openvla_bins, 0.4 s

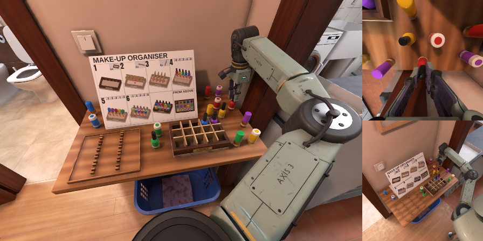R 250 -112 668, 13 69 71, -19 -68 70, 15. Base. Camera 475, 0 -72 -70

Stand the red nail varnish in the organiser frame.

115 90 80 128 129 129 15 128 128 128
